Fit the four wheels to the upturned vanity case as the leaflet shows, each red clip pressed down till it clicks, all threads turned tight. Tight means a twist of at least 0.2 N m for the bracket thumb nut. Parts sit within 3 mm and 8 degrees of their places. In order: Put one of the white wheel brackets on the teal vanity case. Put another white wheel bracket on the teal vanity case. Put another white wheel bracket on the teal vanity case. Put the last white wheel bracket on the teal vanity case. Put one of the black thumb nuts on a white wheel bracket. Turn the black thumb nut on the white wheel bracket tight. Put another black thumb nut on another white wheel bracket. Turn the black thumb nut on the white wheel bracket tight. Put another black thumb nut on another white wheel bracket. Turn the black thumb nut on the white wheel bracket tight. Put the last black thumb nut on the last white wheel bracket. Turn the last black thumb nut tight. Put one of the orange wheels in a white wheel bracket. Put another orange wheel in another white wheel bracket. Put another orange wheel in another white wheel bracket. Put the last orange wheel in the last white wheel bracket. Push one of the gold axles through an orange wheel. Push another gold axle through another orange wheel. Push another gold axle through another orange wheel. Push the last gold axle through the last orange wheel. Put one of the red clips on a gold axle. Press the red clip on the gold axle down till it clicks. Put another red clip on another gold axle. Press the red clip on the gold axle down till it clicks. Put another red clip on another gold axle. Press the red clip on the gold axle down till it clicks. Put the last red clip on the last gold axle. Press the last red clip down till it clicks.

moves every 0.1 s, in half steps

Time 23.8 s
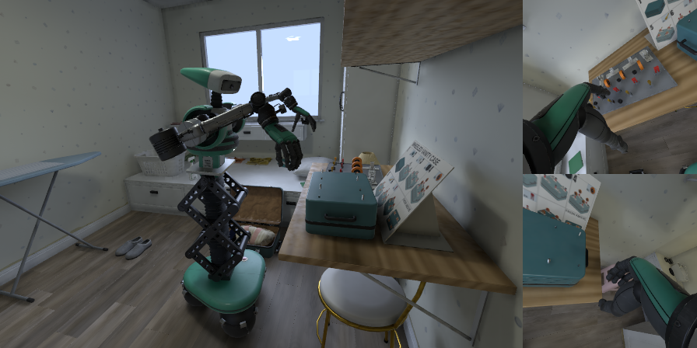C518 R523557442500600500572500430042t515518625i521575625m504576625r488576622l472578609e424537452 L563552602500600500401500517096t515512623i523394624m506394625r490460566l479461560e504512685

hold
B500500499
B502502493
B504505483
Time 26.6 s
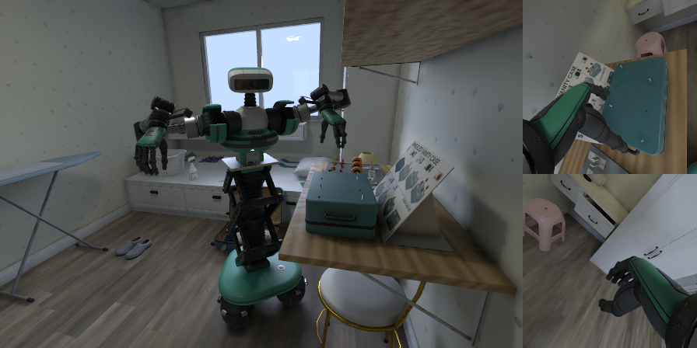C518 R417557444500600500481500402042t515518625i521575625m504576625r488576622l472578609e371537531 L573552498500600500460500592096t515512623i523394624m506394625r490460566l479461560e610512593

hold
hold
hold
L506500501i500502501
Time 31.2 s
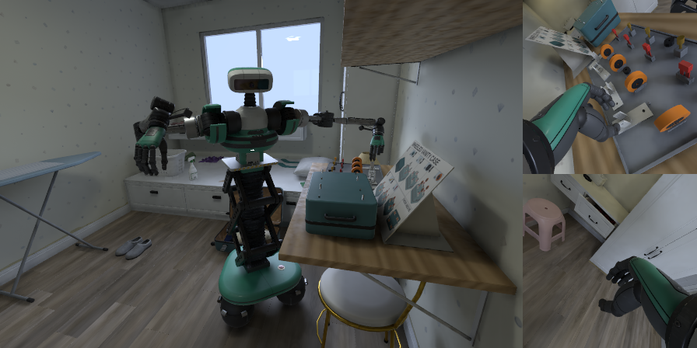C518 R417557444500600500481500402042t515518625i521575625m504576625r488576622l472578609e371537531 L671600612500600500544500590035t515478624i523429626m506428625r490460567l478461560e603542640

L502530505
L500540500
L501538498
L501526498
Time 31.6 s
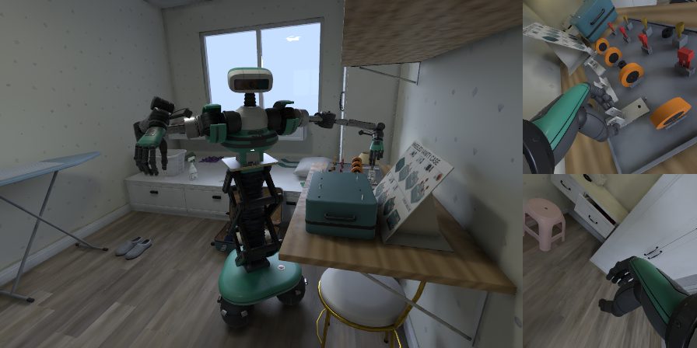C518 R417557444500600500481500402042t515518625i521575625m504576625r488576622l472578609e371537531 L671607613500600500544499590035t515478624i523429626m506428625r490460567l478461560e605543638

L500514500
hold
hold
Lt500497500i500504500m500503500
Lt500495500i500506500m500505500
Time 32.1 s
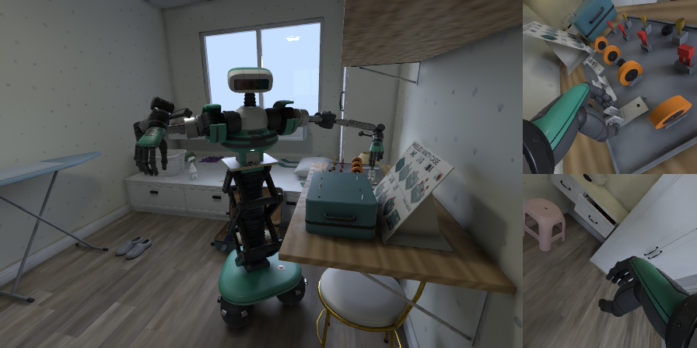C518 R417557444500600500481500402042t515518625i521575625m504576625r488576622l472578609e371537531 L671609613501600500544499590034t515478624i523429626m506429625r490460567l478461560e605543638

Lt500495500i500506500m500505500
Lt500496500i500506500m500505500
Lt500496500i500506500m500505500
Lt500501500i500501499m500505500
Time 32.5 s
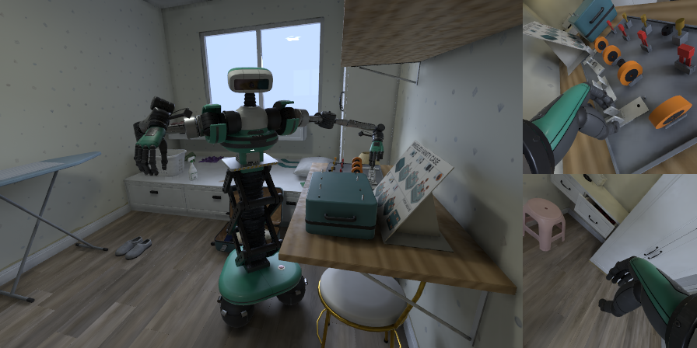C518 R417557444500600500481500402042t515518625i521575625m504576625r488576622l472578609e371537531 L671609613501600500544499590024t515474625i524436626m506435626r490460567l478461560e605543638

Lt500499500i500503499m500501500
Lt501487497i499507498m500504498r500500498l501500498
Lt503476493i499512497m500508496r500500497l501500497
Lt504470489i498515495m500512494r500500497
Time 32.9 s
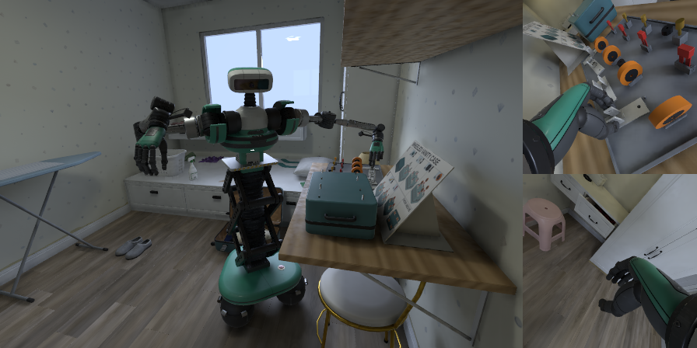C518 R417557444500600500481500402042t515518625i521575625m504576625r488576622l472578609e371537531 L671609613501600500544499590022t514473624i524437626m506436625r490460565l479461559e605543638

Lr500500497l501500497
Li497516494m499513494r500500497
Lr500500497l501499498
Lr500500497l500500498
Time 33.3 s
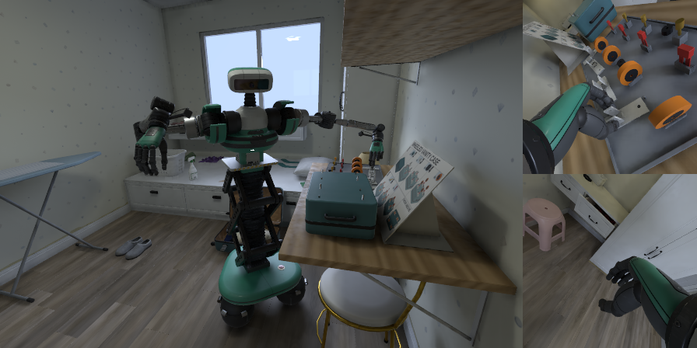C518 R417557444500600500481500402042t515518625i521575625m504576625r488576622l472578609e371537531 L671609613501600500544499590020t515472624i524437626m506436625r490460561l479461555e605543638

hold
L500498500r500499497l500500498
L500488500
L499474502
